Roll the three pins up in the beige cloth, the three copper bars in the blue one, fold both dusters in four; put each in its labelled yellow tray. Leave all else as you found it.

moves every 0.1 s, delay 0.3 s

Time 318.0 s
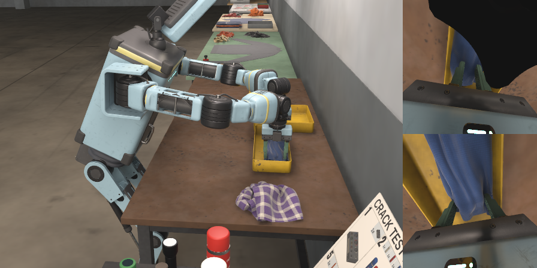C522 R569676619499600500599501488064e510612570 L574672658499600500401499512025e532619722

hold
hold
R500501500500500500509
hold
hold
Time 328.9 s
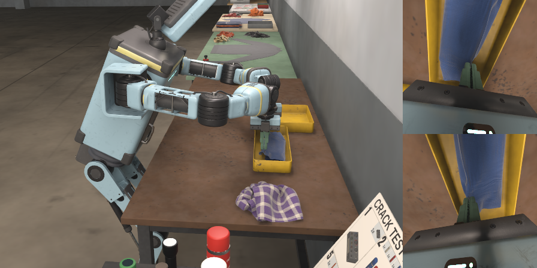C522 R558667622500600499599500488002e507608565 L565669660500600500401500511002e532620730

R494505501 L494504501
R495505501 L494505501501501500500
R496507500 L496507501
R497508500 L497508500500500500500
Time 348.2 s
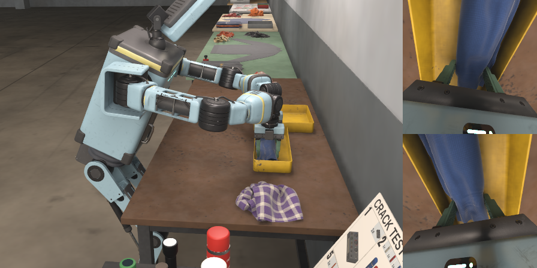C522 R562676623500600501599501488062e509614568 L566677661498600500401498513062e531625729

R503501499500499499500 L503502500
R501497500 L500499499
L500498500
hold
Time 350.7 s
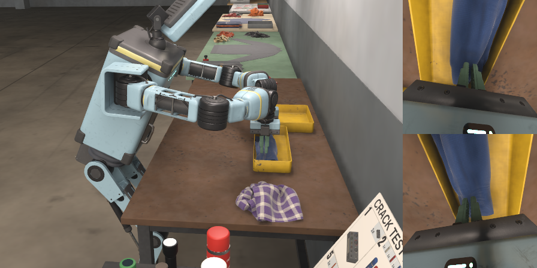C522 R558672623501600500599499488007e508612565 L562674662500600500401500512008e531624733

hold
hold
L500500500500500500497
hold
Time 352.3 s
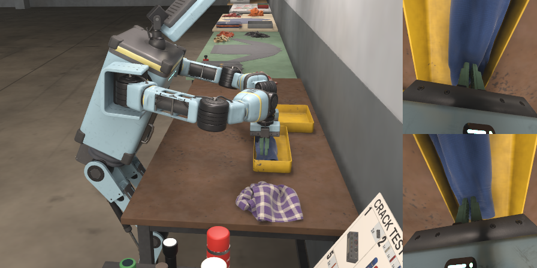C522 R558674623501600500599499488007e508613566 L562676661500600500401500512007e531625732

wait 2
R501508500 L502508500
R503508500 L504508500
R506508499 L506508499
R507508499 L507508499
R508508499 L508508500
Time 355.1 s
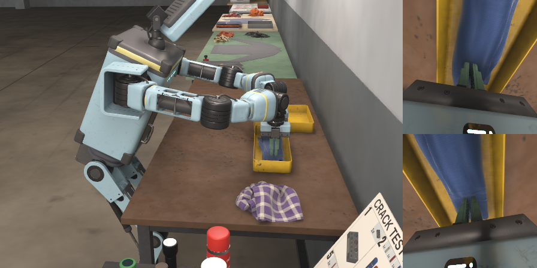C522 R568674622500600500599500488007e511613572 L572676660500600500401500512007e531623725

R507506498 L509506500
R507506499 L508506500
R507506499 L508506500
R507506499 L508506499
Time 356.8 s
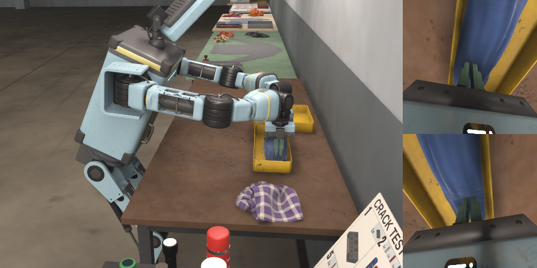C522 R572674622501600500599499488007e512613574 L577676659501600500401501512006e531622722

R491510500 L492510501
R491510500 L492510501
R491510500 L491510501
R491510501 L491510502
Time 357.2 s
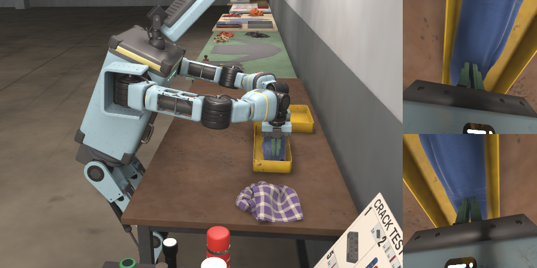C522 R569674622502600500599498488006e511613572 L574676660501600500401501512006e531623724

R491510501 L491510501
R493510500 L493510501
R494510500 L495510501
hold
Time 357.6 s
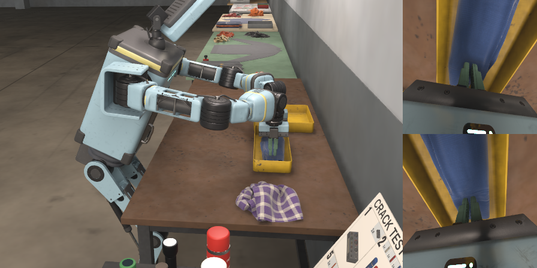C522 R566674623502600500599498488007e510613570 L571676660501600500401501512006e531624727

hold
R497509499 L498509501
R497507499 L498507501
hold
hold
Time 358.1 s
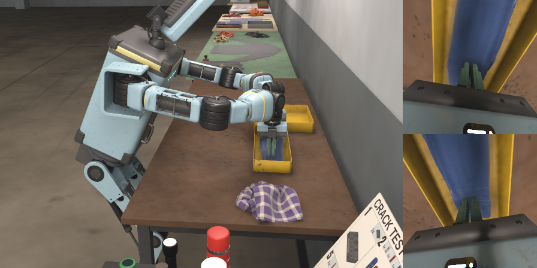C522 R565674623502600500599498488007e509613569 L570676660501600500401501512006e531624727

R499507500
R501506499 L500506501
R502505499 L502505500
R505505499 L505505500
R507504499 L507504500
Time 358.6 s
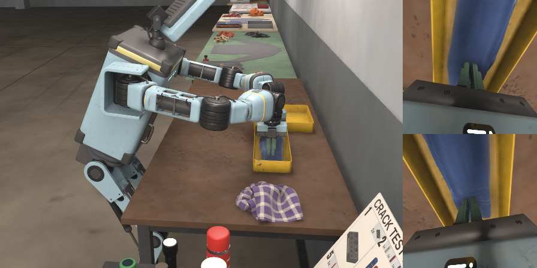C522 R565674623501600500599499488007e509613569 L570676660501600500401501512007e531624728

R508504498 L508504500
R508504498 L508504499
R508504499 L508504499
R507504499 L507504499
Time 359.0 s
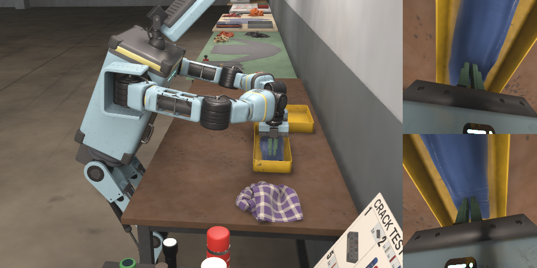C522 R567674622500600500599500488007e510613571 L572676660500600500401500512007e531624726

L505504500
hold
hold
hold
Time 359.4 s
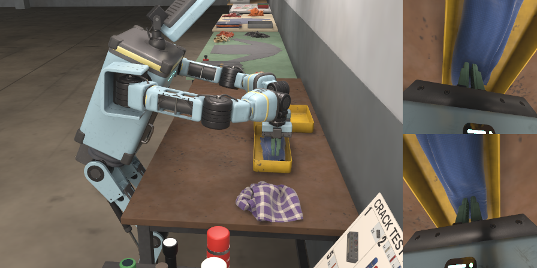C522 R569674622500600500599500488007e511613572 L575676660500600500401500512007e531623724

R502498500 L501499500
R501492499 L501492500
R500483499 L500483500
R498477498500500500507 L497477499500500500508
R496476497 L496475499
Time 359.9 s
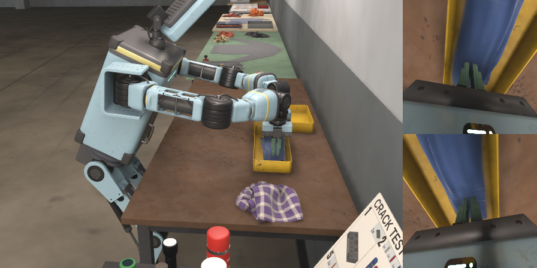C522 R570673622500600500599500488007e511613573 L575675660500600500401500512007e531623724

R494476495500500500515 L495476499500500500514
R493477494 L494477498
R492478493500500501518 L493478498500500501504
R492483494 L493482499
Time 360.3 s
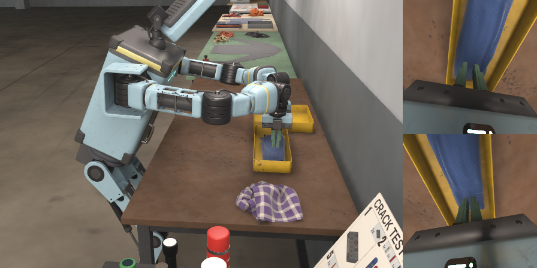C522 R568664621500600500599500488007e511609571 L574665660500600500401500512021e532619724

R495488496500500500500 L495488499
R498494498 L498495500500500500500
hold
hold
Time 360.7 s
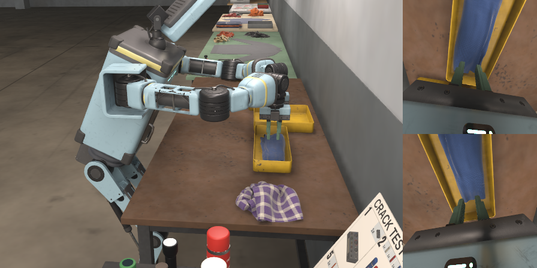C522 R565655618500600500599500488025e509604567 L571656659500600500401500512025e532615725

hold
R501496493 L494495498
R502490485500500500503 L486489496500500500503e501494503
R503484476 L479483494e502485506
R504481470 L473479492e502478506
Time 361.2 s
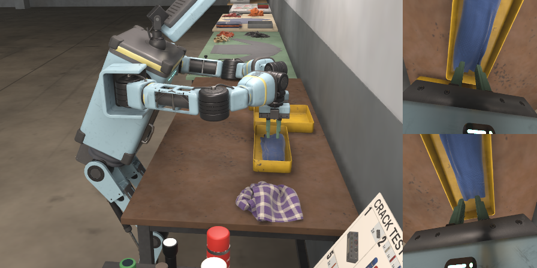C522 R565654618500600500599500488025e508604566 L571655659500600500401500512025e533614725

R505478467 L471476492e501477505
R505478467 L471476492e500477503
R506478467 L470477492e500477500
R505479468500500501503 L471477492500500501503e499475500
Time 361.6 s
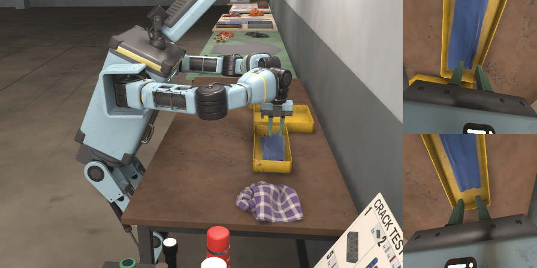C522 R566648608500600500599500488028e506601562 L563649656500600500401500512028e533609727

R504483473 L476482494e498480501
R503488481 L483486496
R502494491 L492494498
R501499497499500500500 L498498499
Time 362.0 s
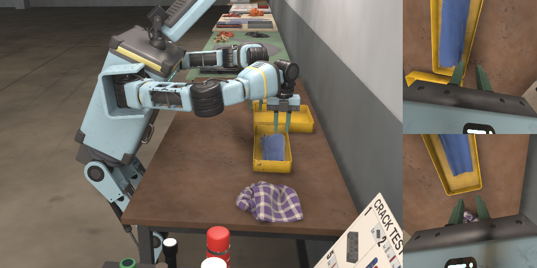C522 R569638594500600500599500488031e502597557 L550639653500600500401500512029e533599728

hold
L500500500
hold
hold
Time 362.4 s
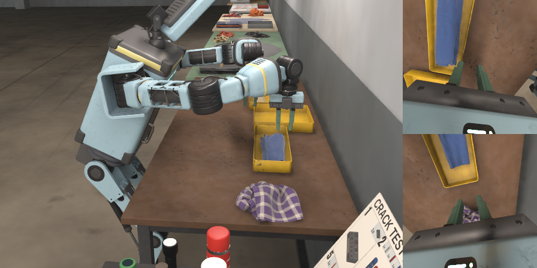C522 R570635589500600500599500488031e501595557 L545635652500600500401500512031e533595727

hold
B500499500
B500495500
B500490500
B500484500
B500479500
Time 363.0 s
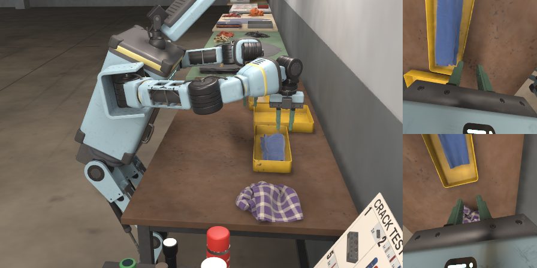C522 R569635589500600500599500488031e501595557 L545635652499600500401499512031e533595727

B499475500
B499471500
B500468500
B500466500
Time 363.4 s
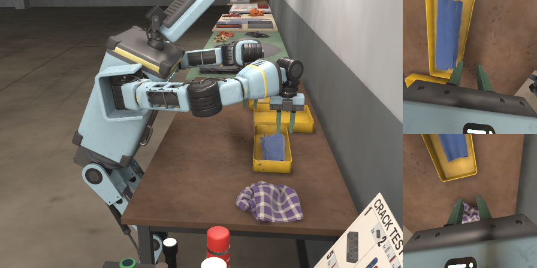C522 R569635582500600500599500488031e501595550 L545635644499600500401499512031e532595721

B499464500
B499464500
B500464500
B500465500
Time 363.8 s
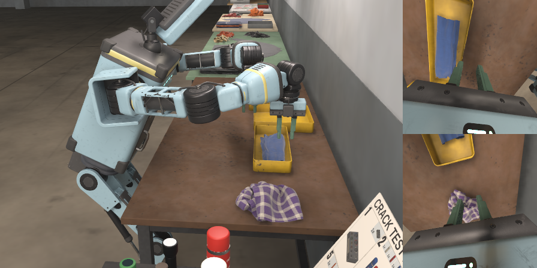C522 R567635567500600500599500488031e499595537 L543635630499600500401499512031e530595707

B500466500
B499469500
B499472500
B500476500
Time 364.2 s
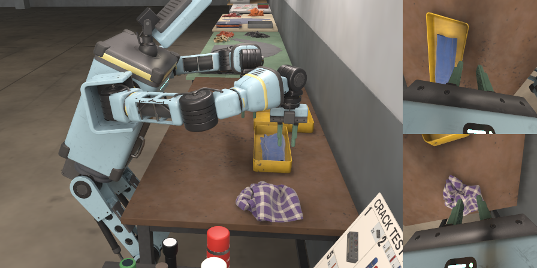C522 R565635552500600500599500488031e497595521 L541635615499600500401499512031e528595692

B500481500
B500486500
B500491501
B500496500
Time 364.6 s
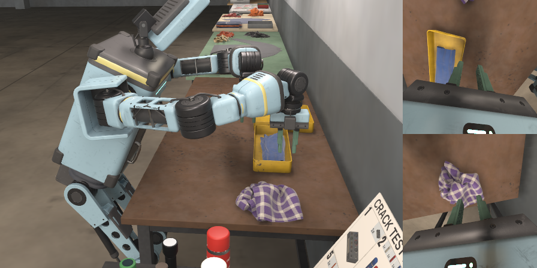C522 R563635540500600500599500488031e495595509 L539635603500600500401500512031e526595679

hold
hold
hold
hold
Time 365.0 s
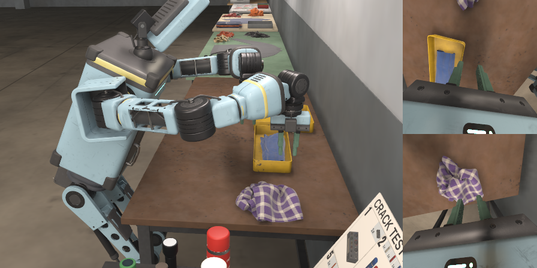C522 R563635537500600500599500488031e495595505 L539635600500600500401500512031e526595675

hold
B497499500
B486497500
B471494500
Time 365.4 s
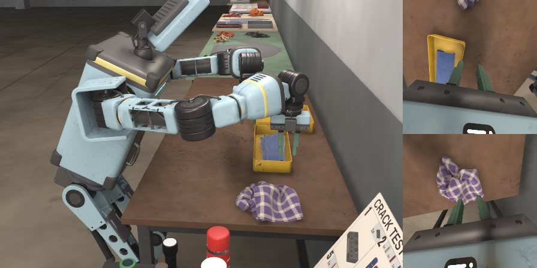C522 R563635537500600500599500488031e495595505 L539635600500600500401499512031e526595675

B458491500
B449489500
B446489500
B451490500
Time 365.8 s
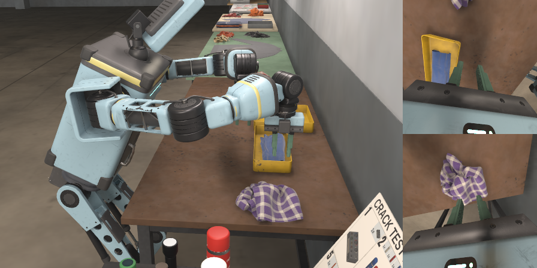C522 R555635537499600500599501488031e489595504 L531635599499600500401499512031e520595675

B461492500
B475495500
B490498500
hold
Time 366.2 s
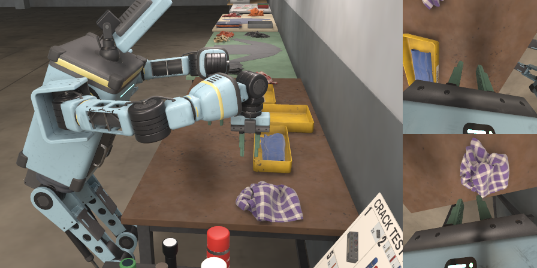C522 R531634535500600500599500488031e466595502 L507634597500600500401500512031e498595673

hold
hold
hold
hold
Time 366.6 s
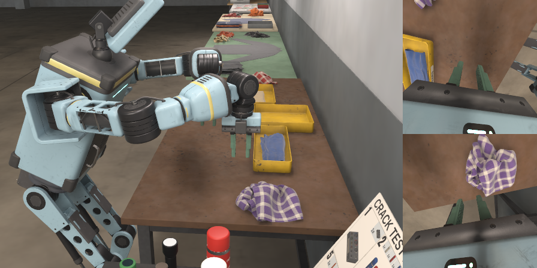C522 R528635534500600500599500488031e459595502 L504635597500600500401500512031e491595672

hold
hold
hold
hold
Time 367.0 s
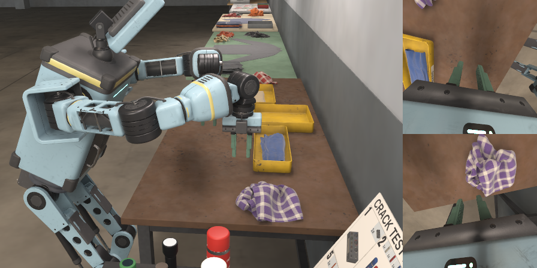C522 R528635534500600500599500488031e460595502 L504635597500600500401500512031e491595672

R498502499501502497500e496507492 Le501503500
R495505497502503493500
R491508495503505489500
R490506495505507486497
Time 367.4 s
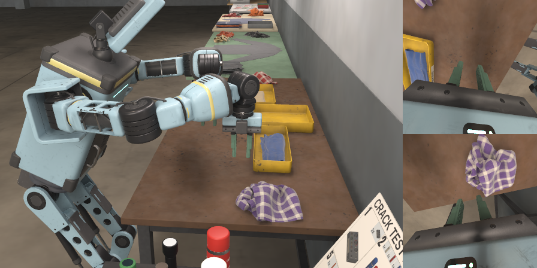C522 R528635534500600500599500488031e460595502 L504635597500600500401500512031e491595672

R488511494505507485500
R489510494505507485500
R489510494505507485500
R489510494505507485500
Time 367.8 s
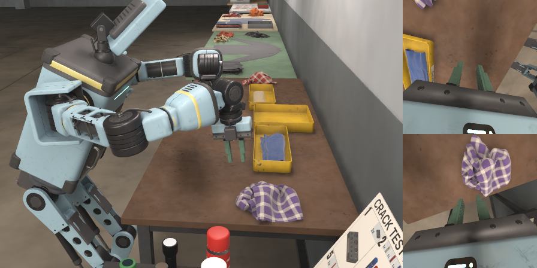C522 R524638532518598504596483479028e452599492 L504635597500600500401500512031e491596672

R490509494505508485500
R492509495505508485500
R494510495505507485500
R496511496505506485500
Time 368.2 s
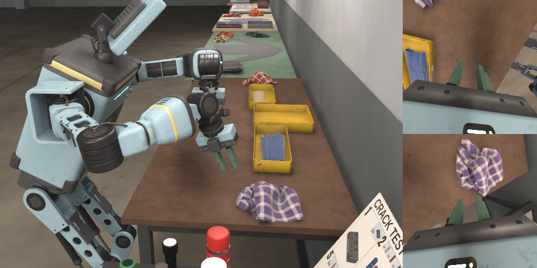C522 R519643529541591508587464467028e438604481 L504635597499600500401499512031e491596672

R499516496504505485500
R503523496502504485500
R512530497500502486500
R519532500499500488500e504515503
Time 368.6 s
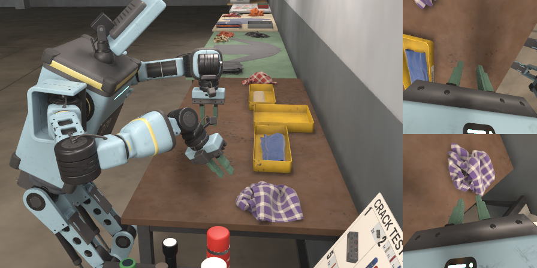C522 R517647527561579509573448455028e425609474 L504635597499600500401499512031e491596672

R519527502499500490500e507513504
R514519502499500493500
R507510501499500496500
hold
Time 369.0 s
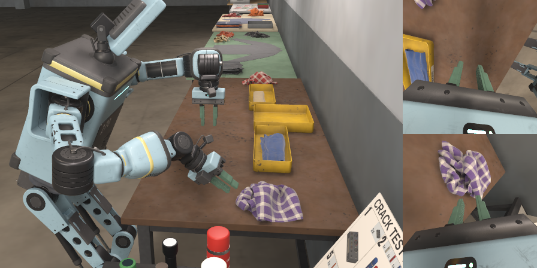C522 R523659527575565507561435454028e422615473 L504635597499600500401499512031e491596672

hold
hold
hold
hold
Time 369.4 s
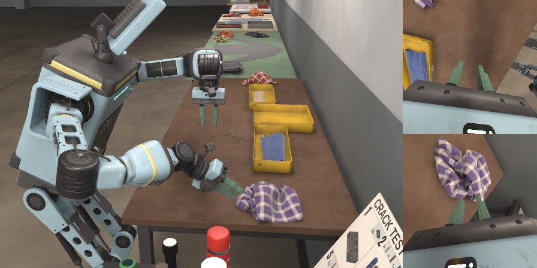C522 R526663527579561507557432454028e424619475 L504635597500600500401499512031e491596672

R501500499
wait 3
R506504500500500500493
R511509501
R514512501
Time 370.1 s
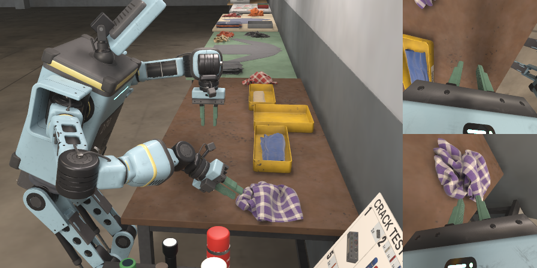C522 R526663527579561506557432454028e424618475 L504635597499600500401499512031e491596672

R515512501
R514511501
R512510501
R510508501
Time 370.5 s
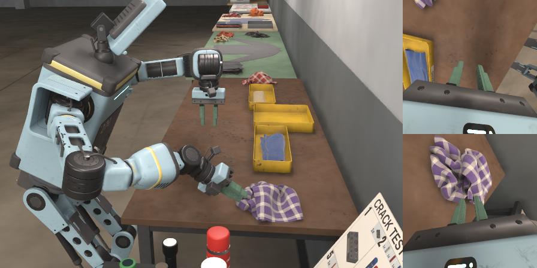C522 R531667527579561506557432454021e427620476 L504635597499600500401499512031e491596672

R507505501
R504503501
hold
hold
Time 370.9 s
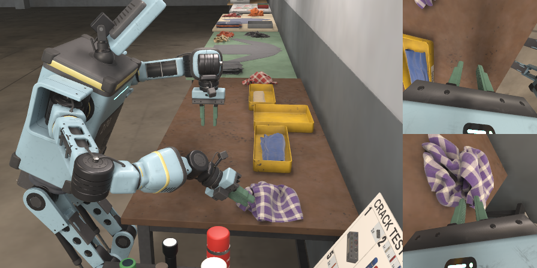C522 R536671527579561506557432454021e431623479 L504635597500600500401499512031e491596672

R500499500500500500479
hold
hold
hold
hold
